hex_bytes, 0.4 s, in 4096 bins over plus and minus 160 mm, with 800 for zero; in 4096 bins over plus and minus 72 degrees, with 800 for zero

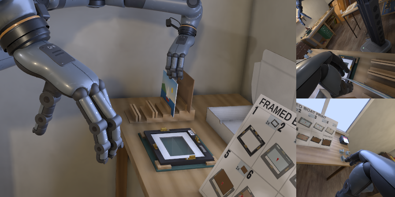R -90 246 490, 0 100 0, 93 0 -36, 96, tips 17 -13 122, 29 106 123, 6 107 125, -18 107 121. L 116 396 1315, 5 100 6, 42 -8 90, 28, tips 17 -24 123, 25 -69 125, 6 -69 125, -15 -70 121. Base. Camera 587, 2 35 94, 100 -5 0

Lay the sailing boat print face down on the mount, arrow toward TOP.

800800800800800800000800800800800800800800800800800800800A09A6B83281C7BEB94B4E800800800800800800800800800800800800800800800
